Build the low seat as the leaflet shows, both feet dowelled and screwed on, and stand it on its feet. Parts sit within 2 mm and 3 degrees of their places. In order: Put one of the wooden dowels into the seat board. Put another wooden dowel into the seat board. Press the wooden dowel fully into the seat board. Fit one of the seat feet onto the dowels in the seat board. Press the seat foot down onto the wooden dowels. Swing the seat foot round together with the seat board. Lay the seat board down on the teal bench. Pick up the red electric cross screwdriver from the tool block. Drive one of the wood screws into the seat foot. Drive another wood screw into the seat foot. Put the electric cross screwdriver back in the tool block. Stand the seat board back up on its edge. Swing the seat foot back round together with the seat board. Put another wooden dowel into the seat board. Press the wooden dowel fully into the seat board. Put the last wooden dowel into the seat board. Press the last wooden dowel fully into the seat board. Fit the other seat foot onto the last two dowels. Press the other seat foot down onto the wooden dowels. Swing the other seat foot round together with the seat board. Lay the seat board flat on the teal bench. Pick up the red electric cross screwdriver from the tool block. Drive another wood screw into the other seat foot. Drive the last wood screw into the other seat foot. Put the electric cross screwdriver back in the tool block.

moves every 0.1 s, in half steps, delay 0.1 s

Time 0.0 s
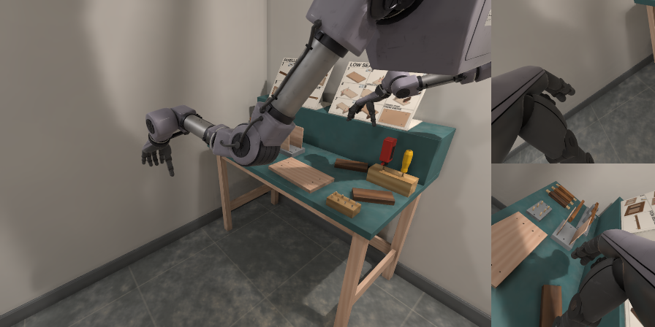C527 R624592519500600500438500579096t515488623i526605624m505606625r484606622l460602603e707521459 L420602446500600500562500421096t515512623i526395624m505394625r484394622l460398603e500554379

hold
B500504501
B500515504
B500530509
B500544514
B500555517
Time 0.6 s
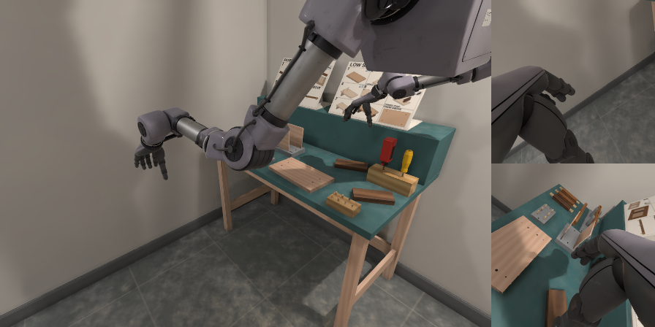C527 R619591516500600500438500578096t515488623i526605624m505606625r484606622l460602603e702521457 L416602442500600500562500422096t515512623i526395624m505394625r484394622l460398603e496554375

B500562519
B500563519
B499561518
B499554516
B500545513
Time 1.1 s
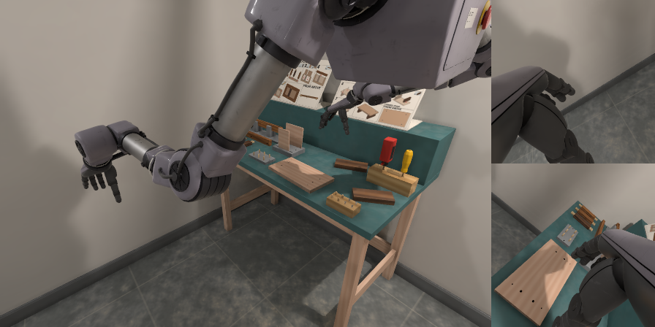C527 R584592496500600500432500574096t515488623i526605624m505606625r484606622l460602603e674521444 L387601408500600500568500426096t515512623i526395624m505394625r484394622l460398603e474554349

B500531510
B500515505
hold
hold
hold
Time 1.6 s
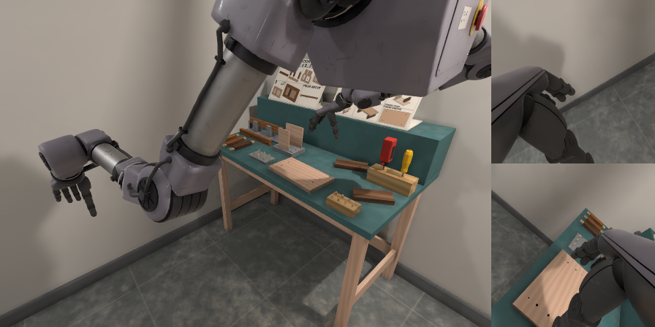C527 R573592489500600500431500572096t515488623i526605624m505606625r484606622l460602603e662521438 L378602396500600500569500428096t515512623i526395624m505394625r484394622l460398603e464554337

hold
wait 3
Rr501487501l501497502
Rr503461494l505476506
Rr505439468l512445493
Rr504448450l512440464
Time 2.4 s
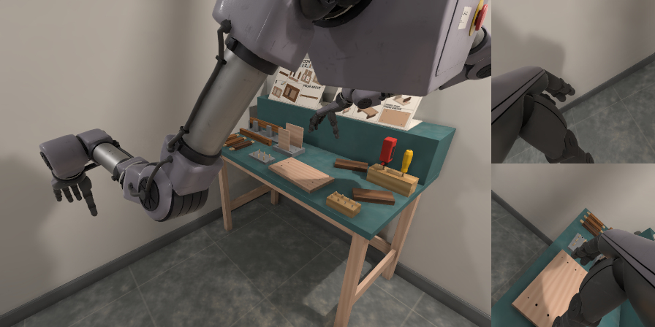C527 R574592489500600500431500572096t515488623i526605624m505606625r485590622l462596606e662521438 L378602396500600500569500428096t515512623i526395624m505394625r484394622l460398603e465554337

Rr501474452l507462452
Rl502488466
Rl500500487
Rt500501500i500499500m500499500l500501495
R506510493500506500500t500504501i500496501m500496500r500500499
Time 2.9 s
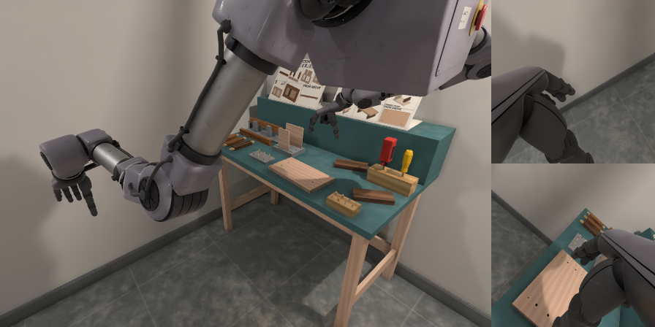C527 R574592489500600500431500572096t515488623i526605624m505606625r489540567l473536563e662521438 L378602396500600500569500428096t515512623i526395624m505394625r484394622l460398603e464554337

R512522483500514500500t500507501i499493501m500492500
R517536470500524500500t500509501i499491501m500490500
R521544464500530500500t500510501i499490500m500489500
R522550461500532500500t500511500i499490500m500489500
R525552460500534500500t500511500i499490500m500489500
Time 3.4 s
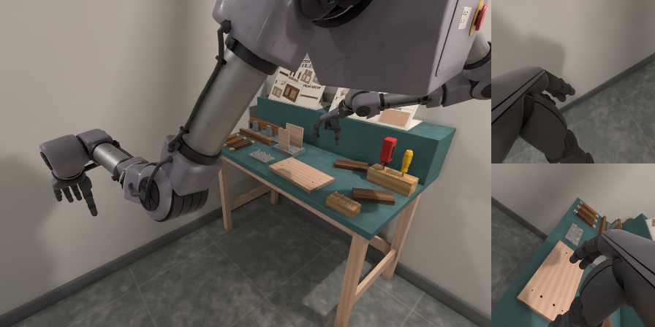C527 R576597485500600500440500580085t515496624i525596626m505597625r489540566l473538559e659534421 L379602396500600500569500428096t515512623i526395624m505394625r484394622l460398603e465554337

R525552460500534500500t500511500i499490500m500489500
R525552460500534500500t500511500i499489500m500489500
R525552460500534500500t500511500i499489500m500489500
R524550461500532500500t500510500i499489500m500489500
R522544466500528500500t500510500i499489500m500489500
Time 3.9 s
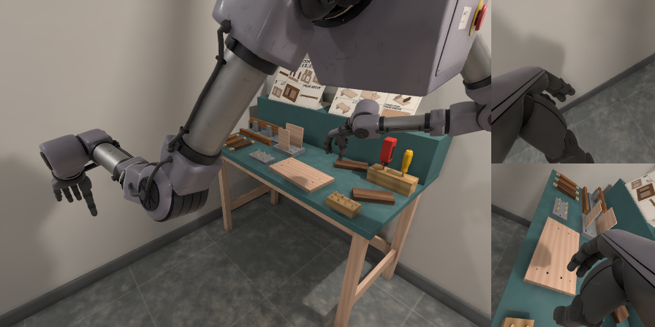C527 R583611474499600500469500595049t515514625i523578626m505578625r489540566l473538559e647545395 L378602396500600500569500428096t515512623i526395624m505394625r484394622l460398603e465554337

R516534473502522499500t500509500i499494500m500489500
R510520484502514499500t500510500i499494500m500495500
Rt500504500i500495500m500496500
Rt500504500
Rt500505499i500496499m500495499
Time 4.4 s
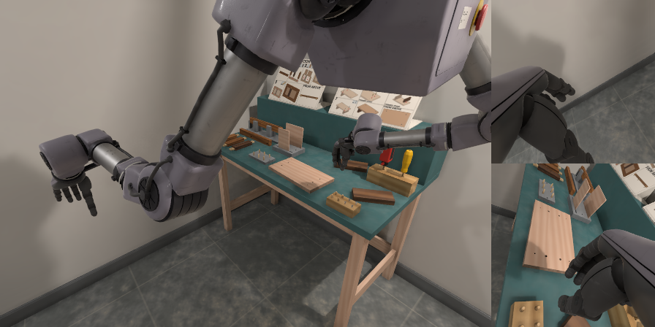C527 R587619468500600501485499599023t515528625i522566626m505566625r489540566l473538559e641547384 L378602396500600500569500428096t515512623i526395624m505394625r484394622l460398603e465554337

Rt500502500i500500499m500499500
R500506500 L500506500
R500518500i500501500e499518503 L500518500e500518500
R500534500e501536502 L500534500e500536500
R500546500e498548501 L500546500e500548500
